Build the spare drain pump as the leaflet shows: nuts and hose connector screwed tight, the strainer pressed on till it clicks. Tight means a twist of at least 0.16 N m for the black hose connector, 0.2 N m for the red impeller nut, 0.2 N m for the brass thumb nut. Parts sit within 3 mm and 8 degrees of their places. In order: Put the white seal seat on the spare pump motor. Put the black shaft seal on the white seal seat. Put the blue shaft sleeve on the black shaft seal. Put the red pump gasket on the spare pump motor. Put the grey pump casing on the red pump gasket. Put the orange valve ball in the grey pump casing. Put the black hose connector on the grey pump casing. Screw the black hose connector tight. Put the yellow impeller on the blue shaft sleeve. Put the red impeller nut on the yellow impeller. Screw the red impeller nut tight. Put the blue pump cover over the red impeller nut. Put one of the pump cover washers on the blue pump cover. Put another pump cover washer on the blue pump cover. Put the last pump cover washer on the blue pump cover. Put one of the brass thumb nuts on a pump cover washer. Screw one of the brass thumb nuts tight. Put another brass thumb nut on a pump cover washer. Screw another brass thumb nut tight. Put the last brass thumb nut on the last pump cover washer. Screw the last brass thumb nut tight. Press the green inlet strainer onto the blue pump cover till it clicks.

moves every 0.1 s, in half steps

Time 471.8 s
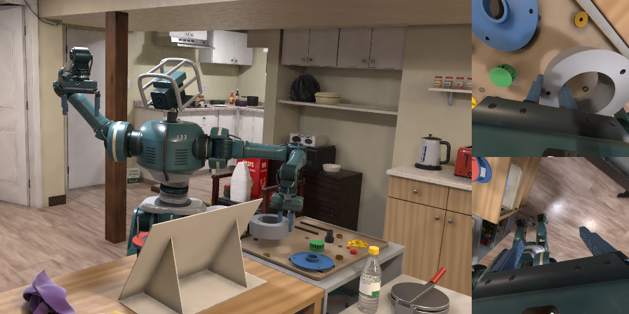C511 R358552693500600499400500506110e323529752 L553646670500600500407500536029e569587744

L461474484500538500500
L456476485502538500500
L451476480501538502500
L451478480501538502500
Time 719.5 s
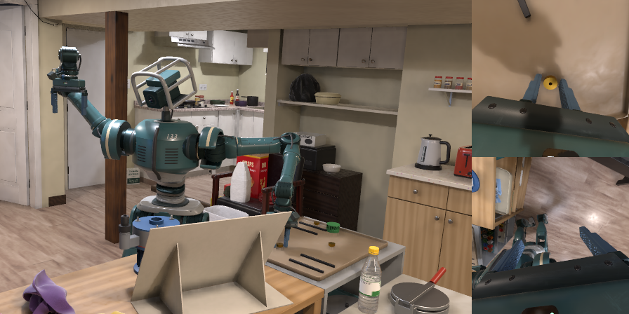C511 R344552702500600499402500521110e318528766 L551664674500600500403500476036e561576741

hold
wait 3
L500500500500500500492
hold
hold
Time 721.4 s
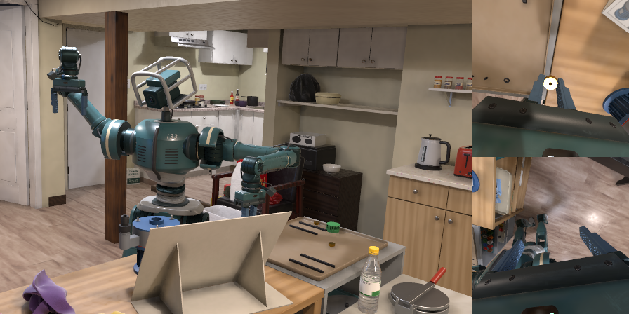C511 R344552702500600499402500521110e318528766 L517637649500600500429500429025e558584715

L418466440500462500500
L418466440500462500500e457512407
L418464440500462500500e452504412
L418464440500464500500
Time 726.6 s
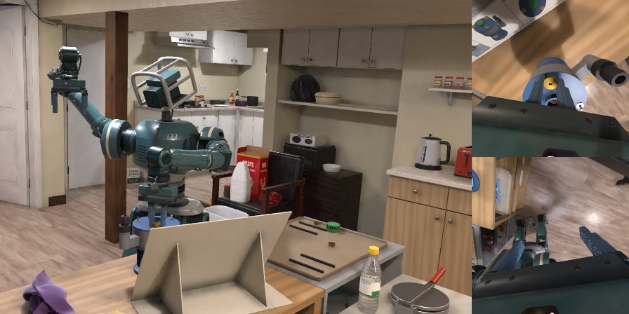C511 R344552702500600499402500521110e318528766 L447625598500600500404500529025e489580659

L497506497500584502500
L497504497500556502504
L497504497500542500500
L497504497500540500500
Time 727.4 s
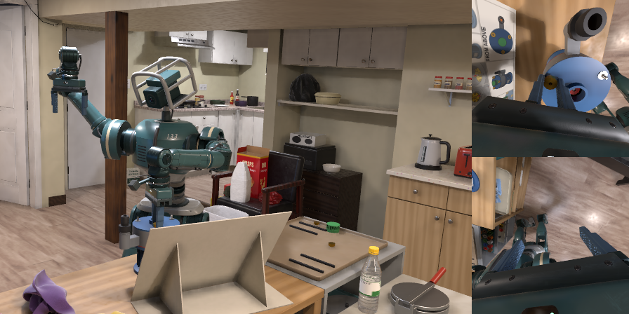C511 R344552702500600499402500521110e318528766 L447625598500600501459500591025e489580659

L496506499498610501500
L496506499500614500500
L496504499500614500500
L496504499500614500500
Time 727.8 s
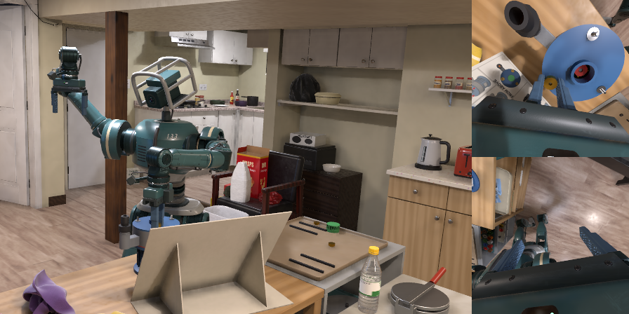C511 R344552702500600499402500521110e318528766 L447625598500600500539500592025e489580659

L496506499500616500500
L496506499500616500500
L496506499500614500500
L496506499500614500500
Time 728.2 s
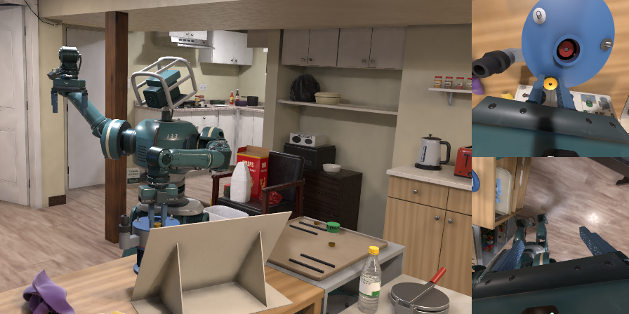C511 R344552702500600499402500521110e318528766 L447625598500600500594500533025e489579659

L498506500500614500500
L498506500498606500500
L498506500498568500500
L498504500500526500500
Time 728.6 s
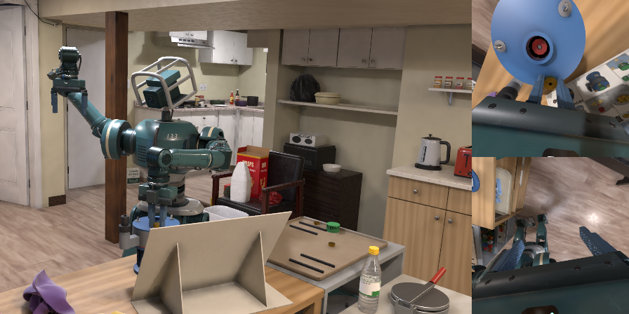C511 R344552702500600499402500521110e318528766 L447625598500600499594500465024e489579659

hold
hold
L500506500500502500515
L500506502500494500511
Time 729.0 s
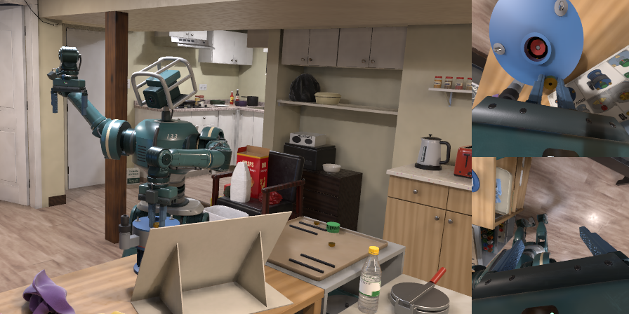C511 R344552702500600499402500521110e318528766 L447625598500600500593500462028e489579659

L500502500502456500500
L500498500502416500500
L500498500500396500500
L500500500500392500500
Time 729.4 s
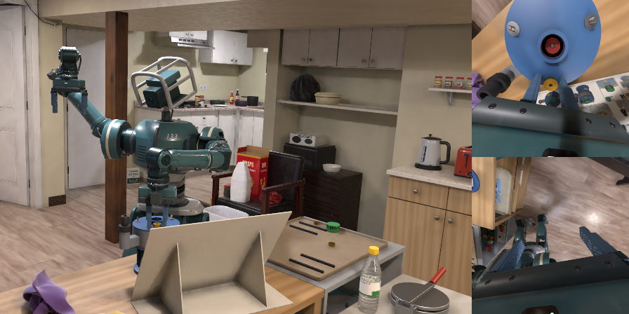C511 R344552702500600499402500521110e318528766 L447626598501600500599499512035e489580659

L500500500500390500500
L500500500501390502500
L500498500500390502500
L502498500500392500500
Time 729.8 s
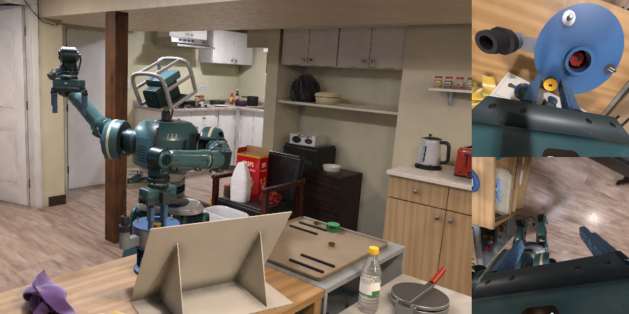C511 R344552702500600499402500521110e318528766 L447626598500600500559500581035e489580659

L500500500502392500500
L500500500502392500500
L500500500500390500500
L500500500500396500500
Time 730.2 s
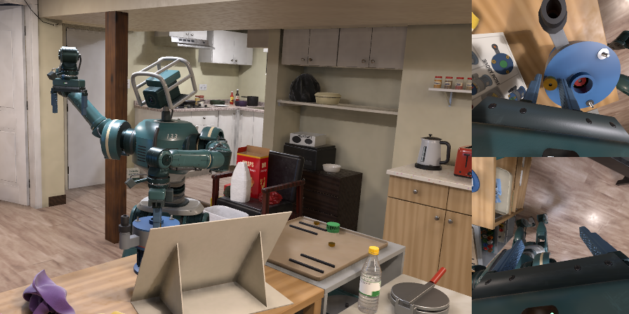C511 R344552702500600499402500521110e318528766 L447625598500600500483500598035e489580659

L500500500500420502500
L500500500500448500500
L500500500500462500500
L498500500500466500500
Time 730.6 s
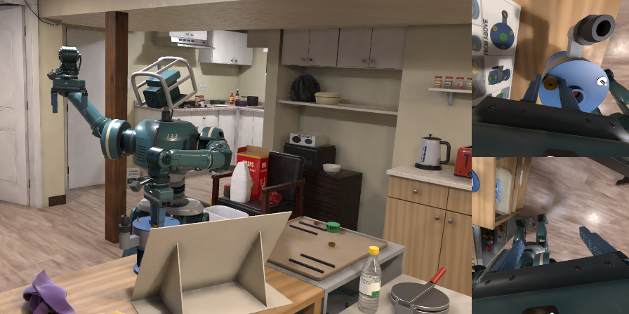C511 R344552702500600499402500521110e318528766 L447625598500600500440500580035e489580659

L500500500500464500500
L500500500500464500500
L500500500500464500500
L500500500502464500500
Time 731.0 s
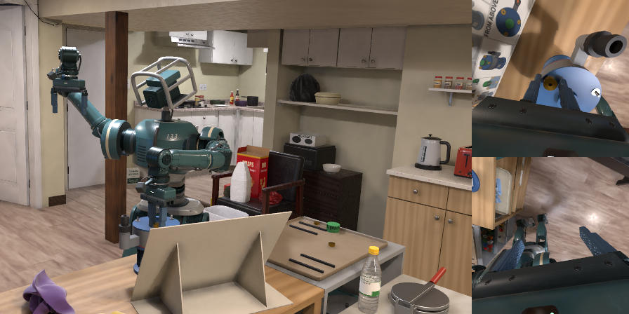C511 R344552702500600499402500521110e318528766 L447625598500600500421500561035e489580659

L500500500502464500500
L500500500500466500500
L500500500500466500500
L500500500500460500500
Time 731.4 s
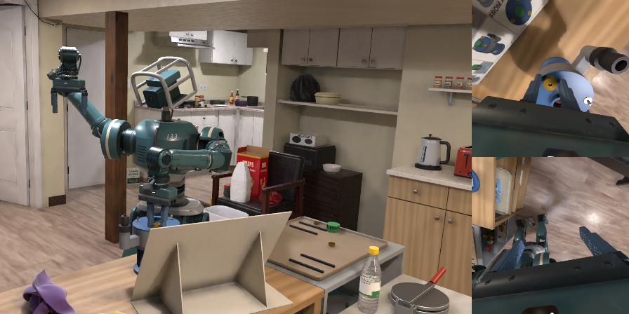C511 R344552702500600499402500521110e318528766 L447625598500600500408500539035e489580659

L500500500500434500500
L500500500500406500500
L500500500500394502500
L500500500500392502500
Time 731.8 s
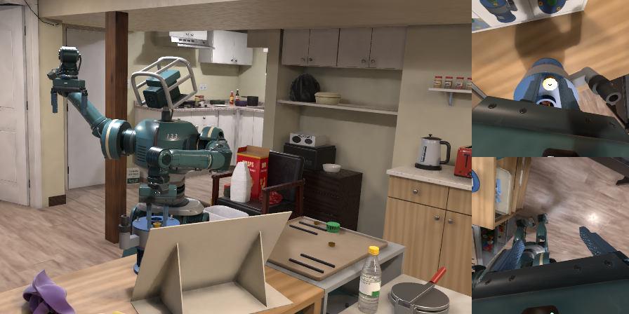C511 R344552702500600499402500521110e318528766 L447625598500600500402500478035e489580659

L502500500502392500500
L500500500502396500500
L498500500500422500500
L500500500500448500500
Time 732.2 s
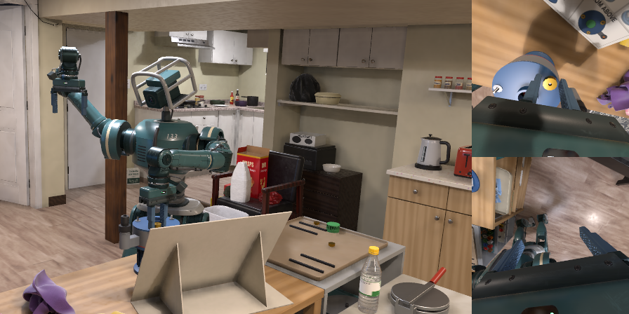C511 R344552702500600499402500521110e318528766 L447625598500600499441499419035e489580659

L500500500500460500500
L500500500500464500500
L500500500502466500500
L500500502502460500500
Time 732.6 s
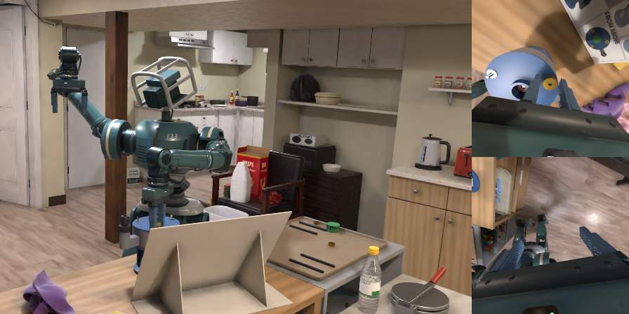C511 R344552702500600499402500521110e318528766 L447625598500600500465500406035e489581659

L500500500500434500500
L500498500500408500500
L500498500500394502500
L500500500500398500500
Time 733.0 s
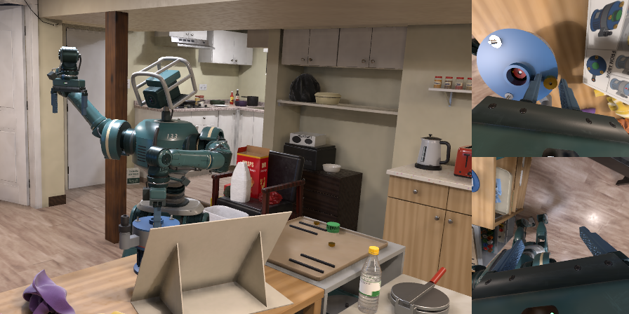C511 R344552702500600499402500521110e318528766 L447625598500600499526499403035e489581659

L502500500502434500500
L500500500
hold
L500500500500500500481
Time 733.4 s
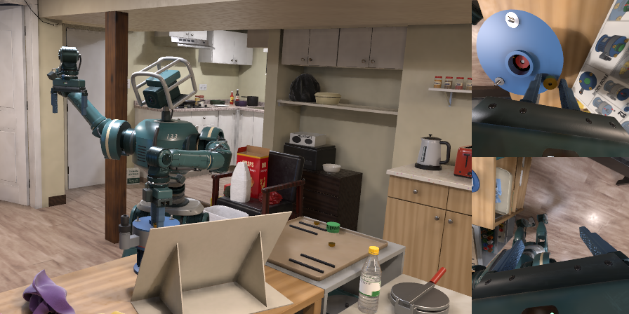C511 R344552702500600499402500521110e318528766 L447625598500600500552500415035e489581659

hold
L500500500
hold
L500500500500508500500
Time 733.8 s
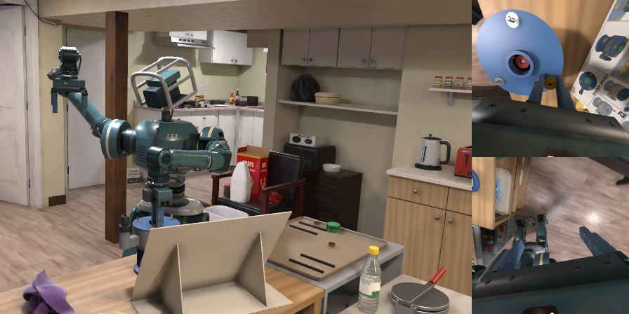C511 R344552702500600499402500521110e318528766 L447625598500600500553500415024e489581659

L500500500498546500500
L500500500498586500490
L500500500498604500500
L500500500498608500500
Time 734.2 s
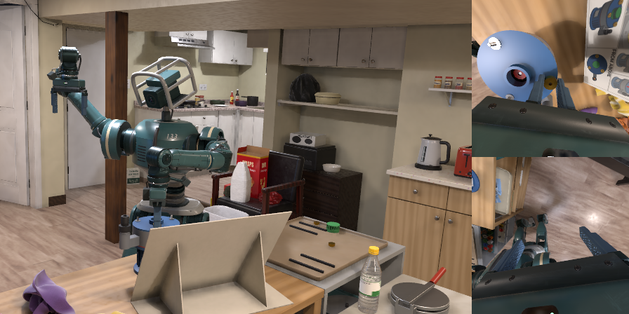C511 R344552702500600499402500521110e318528766 L447625598500600500503500400024e489581659

L500500500498608500500
L500500500498604500500
L500500500498580500500
L500500500498552500500
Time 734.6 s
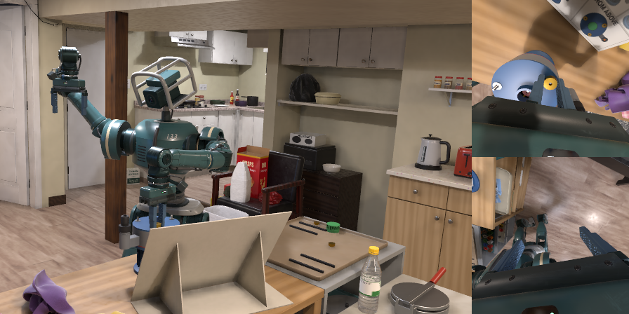C511 R344552702500600499402500521110e318528766 L447625598500600500436500423024e489580659

L500500500500538500500
L500500500500536500500
L500500500500536500500
L500500500500536500500
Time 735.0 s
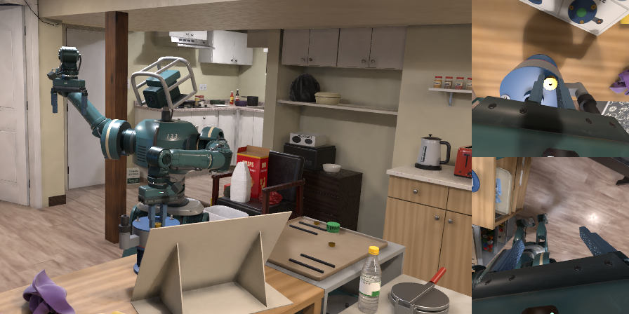C511 R344552702500600499402500521110e318528766 L447625598500600500417500444024e489580659

L500500500500536500500
L500500500500536500500
L500500500500536500500
L500500500498536500500
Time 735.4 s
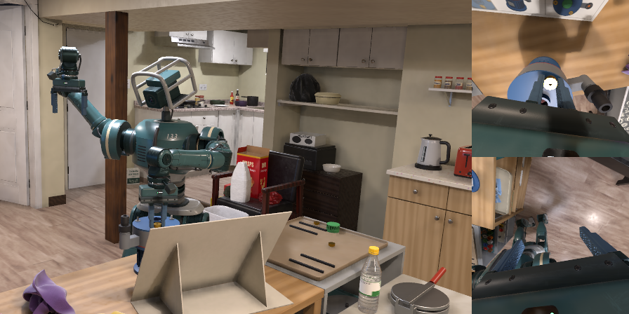C511 R344552702500600499402500521110e318528766 L447625598500600500405500468024e489580659

L500500500498536500500
L500500500500540500500
L500500500500564500500
L500500500500592500500
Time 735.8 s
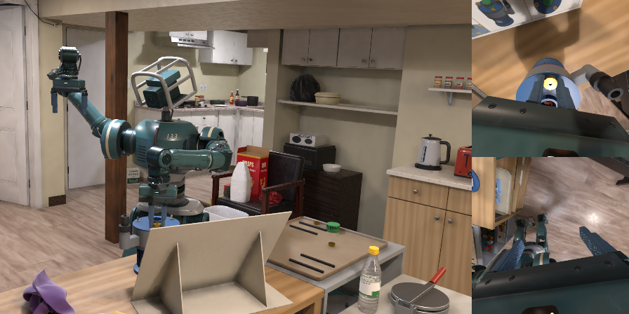C511 R344552702500600499402500521110e318528766 L447625598500600500400500503024e489580659

L500500500500606500500
L500500500498604500500
L500500500498580500500
L500500500500552500500
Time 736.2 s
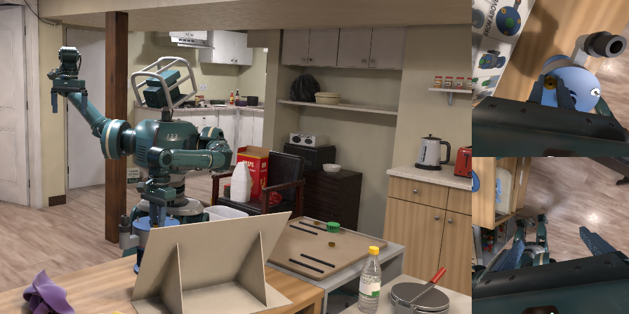C511 R344552702500600499402500521110e318528766 L447625598499600500426499567024e489580659

L500500500500538500500
L500500500498536500500
L500500500500536500500
L500500500500540500500
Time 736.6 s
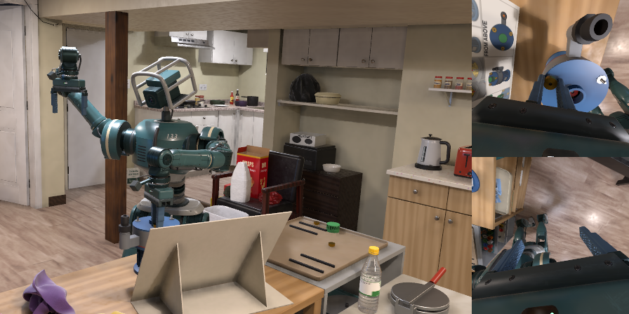C511 R344552702500600499402500521110e318528766 L447625598499600501447499585024e489580659

L500500500498566500500
L500502500498592500500
L500502500499606498500
L500502500499608498500
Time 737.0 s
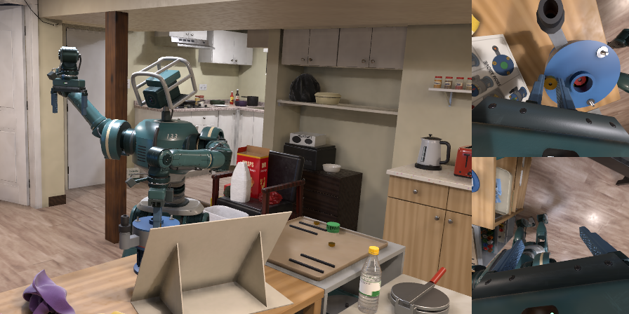C511 R344552702500600499402500521110e318528766 L447625598500600500506500600024e489580659

L500502500498610500500
L500502500500610500500
L500502500500608500500
L500502500500608500500
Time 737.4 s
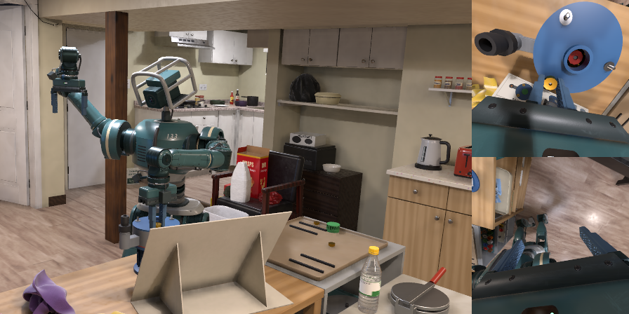C511 R344552702500600499402500521110e318528766 L447625598500600500576500565024e489579659

L500502500498610500500
L500502500498610500500
L500502500500610500500
L500502500500600500500
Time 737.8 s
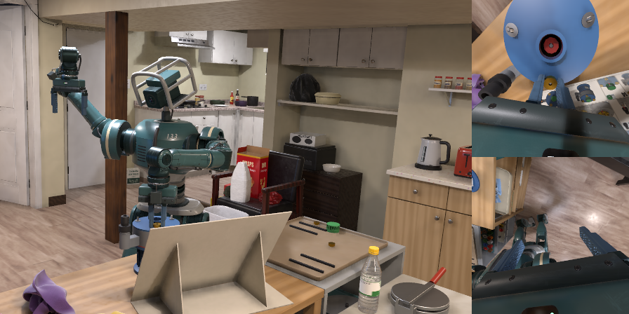C511 R344552702500600499402500521110e318528766 L447625598500600500599500489024e489579659

L500502500500564500500
hold
hold
hold
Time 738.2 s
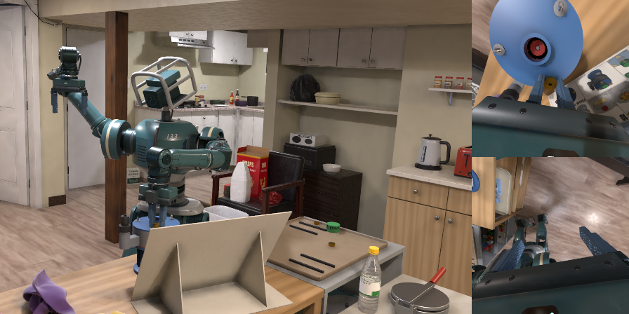C511 R344552702500600499402500521110e318528766 L447625598500600500592500462024e489579659

L500502500500456500515
L500500500500410500511
L500500500500392500500
L500498500500392500500
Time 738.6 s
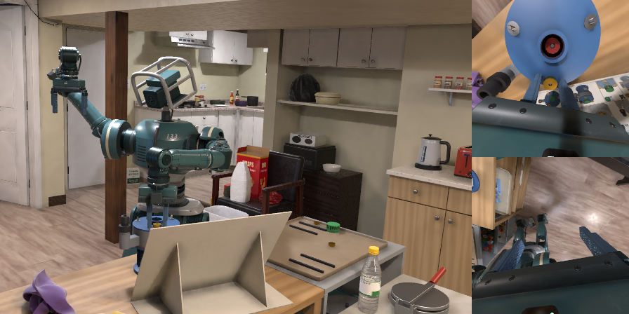C511 R344552702500600499402500521110e318528766 L447625598500600500599500513035e489579659

L500498500502390500500
L500500500502390500500
L500500500500392500500
L500500500500392500500
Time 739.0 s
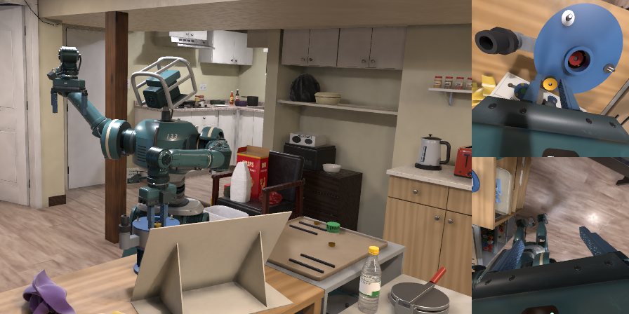C511 R344552702500600499402500521110e318528766 L447625598500600501559499580035e489579659

L500498500500390502500
L500500500500390502500
L500500498500390500500
L500500500502396500500
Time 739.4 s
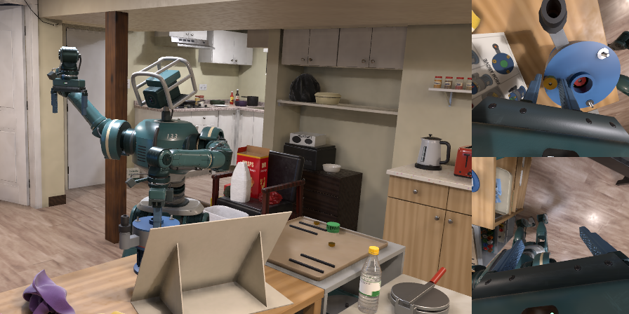C511 R344552702500600499402500521110e318528766 L447625598500600500482500598035e489580659

L498498500502422500500
L500500500500448500500
L500500500500460500500
L502500500500464500500
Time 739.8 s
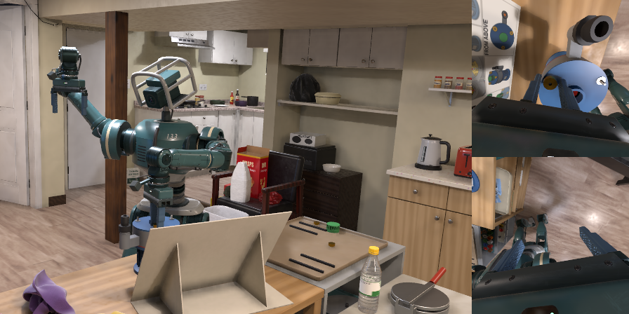C511 R344552702500600499402500521110e318528766 L447625598500600500440500580035e489580659

L500500500500466500500
L500500500500466500500
L500500500500464500500
L500500500500464500500
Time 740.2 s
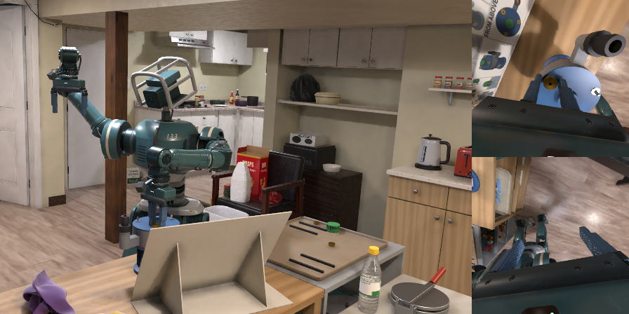C511 R344552702500600499402500521110e318528766 L447625598500600500421500562035e489580659

L500500500500464500500
L500500500500464500500
L500500500500464500500
L500500500500464500500
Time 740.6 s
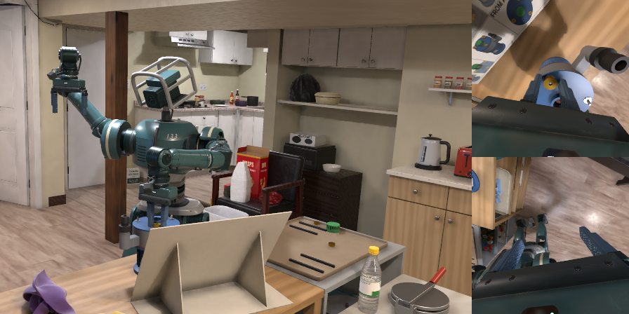C511 R344552702500600499402500521110e318528766 L447625598500600500407500538035e489580659

L500500500500466500500
L500500500500466502500
L500500500500464502500
L500500500502464500500
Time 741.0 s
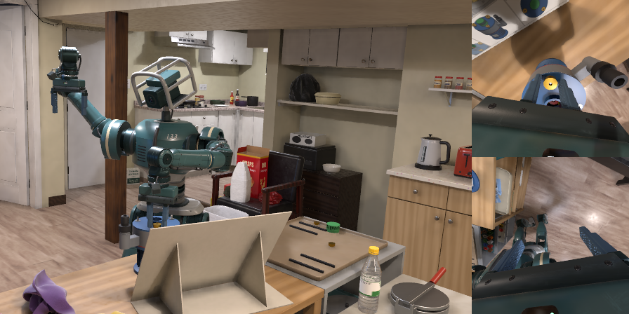C511 R344552702500600499402500521110e318528766 L447625598499600499401499512035e490580659

L500500500502464500500
L498500501500460500500
L500500500500436500500
L500500500500408500500
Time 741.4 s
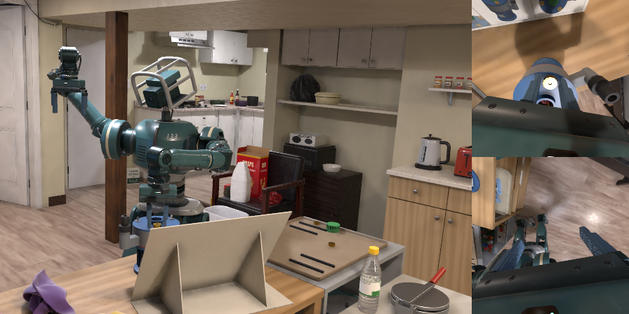C511 R344552702500600499402500521110e318528766 L447625598500600500403500477035e489580659

L500500500502394500500
L500498500502396500500
L500498500500420500500
L500500500500448500500
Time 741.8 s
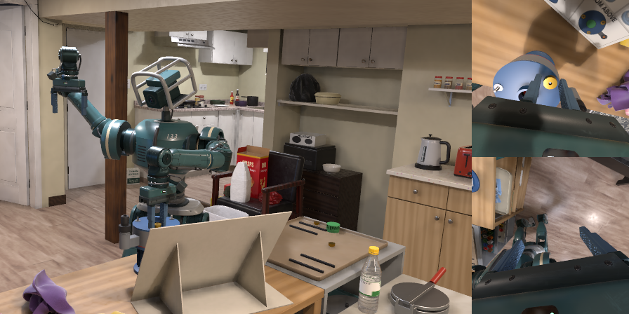C511 R344552702500600499402500521110e318528766 L447625598500600500441500419035e489580659

L500500500500462500500
L500500500500464500500
L500500500500464500500
L500500500500460500500
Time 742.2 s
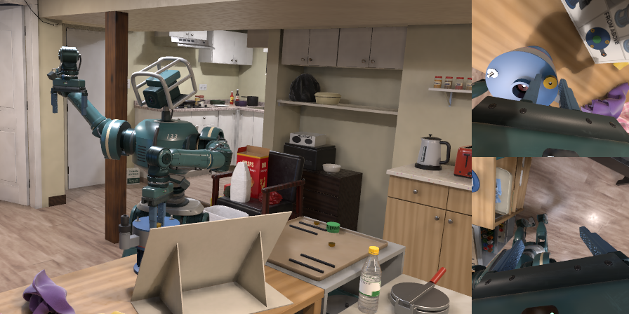C511 R344552702500600499402500521110e318528766 L447625598500600499466500406035e489580659

L500500500500434500500
L500500500502408500500
L500500500501396502500
L500500500500400502500
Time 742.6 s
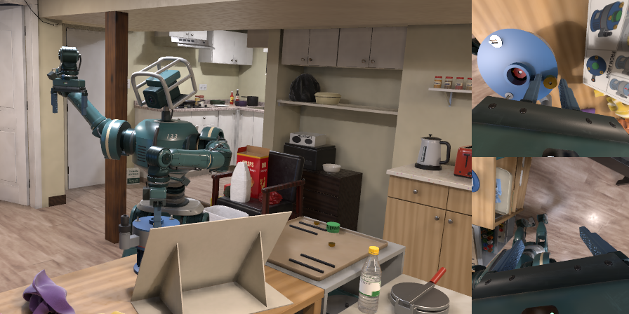C511 R344552702500600499402500521110e318528766 L447625598500600500526500403035e489580659

L502500500500434500500
L500500500
hold
L500500500500500500481
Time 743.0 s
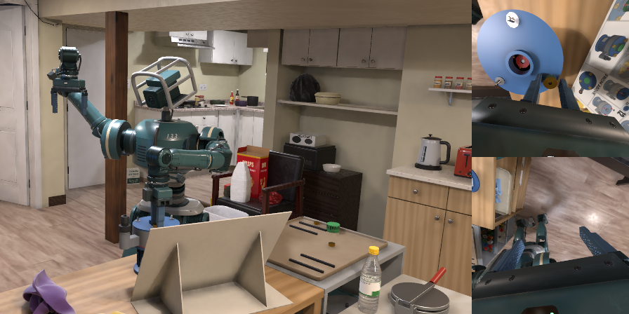C511 R344552702500600499402500521110e318528766 L447625598500600500552500415035e489580659

hold
hold
hold
L500500500500508500500
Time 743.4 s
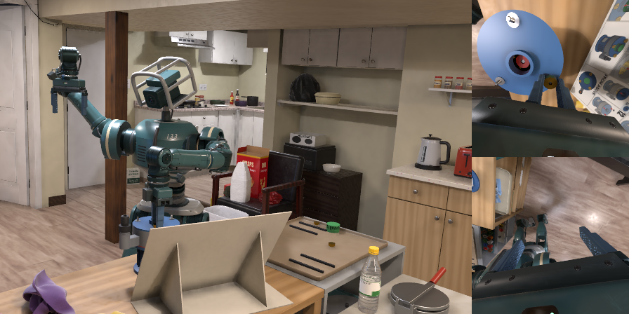C511 R344552702500600499402500521110e318528766 L447625598500600500553500415024e489580659

L500500500500546500500
L500500500500586500500
L500500500498604500500
L500500500498604500500
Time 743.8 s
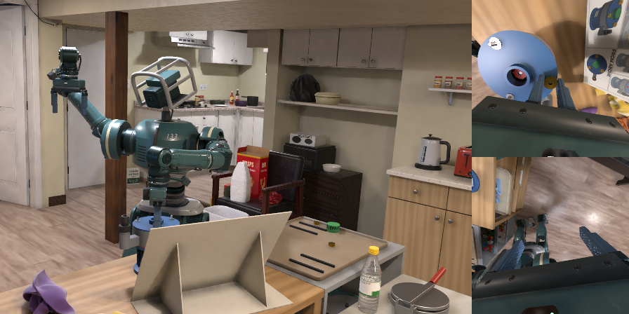C511 R344552702500600499402500521110e318528766 L447625598500600500503500400024e489580659

L500500500498580500500
L500500500498552500500
L500500500498538500500
L500500500500536500500
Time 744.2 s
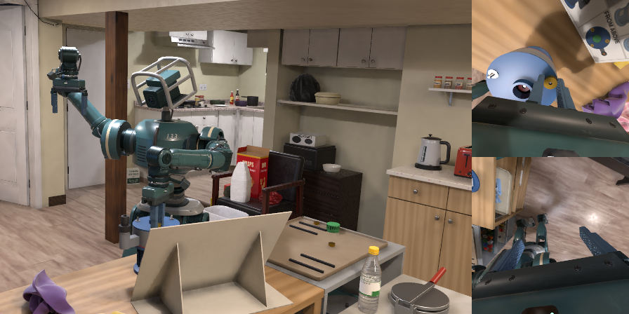C511 R344552702500600499402500521110e318528766 L447625598500600500458500409024e489580659

L500500500500536500500
L500500500500536500500
L500500500500536500500
L500500500500536500500
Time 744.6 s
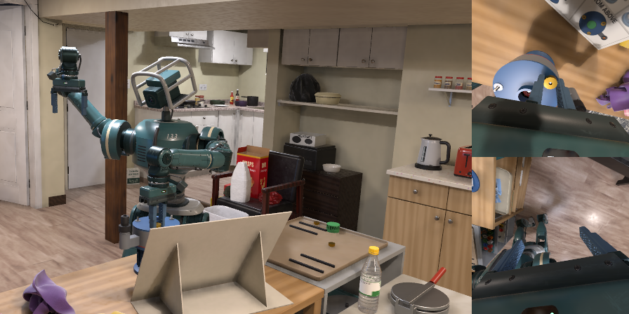C511 R344552702500600499402500521110e318528766 L447625598500600500435500424024e489580659

L500500500498536500500
L500500500498536500500
L500500500500536500500
L500500500500536500500
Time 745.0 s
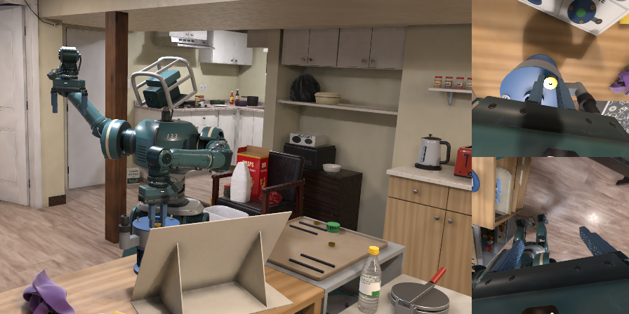C511 R344552702500600499402500521110e318528766 L447625598500600500417500444024e489580659

L500500500500536500500
L500500500500534500500
L500500500500534500500
L500500500500536500500
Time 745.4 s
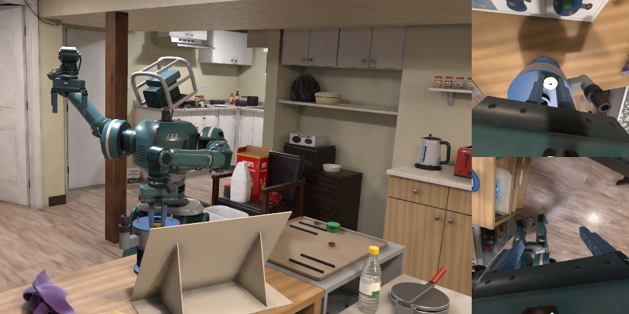C511 R344552702500600499402500521110e318528766 L447625598500600500405500467024e489580659

L500500500500536500500
L500500500500540500500
L500500500498566500500
L500500500498594500500
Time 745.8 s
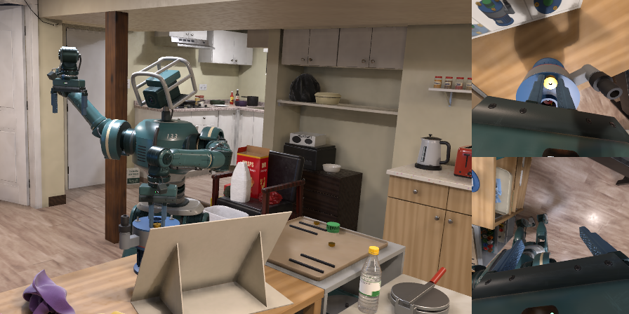C511 R344552702500600499402500521110e318528766 L447625598499600500400499503024e489580659

L500500500498606500500
L500500500500608498500
L500500500499608498500
L500500500498610500500
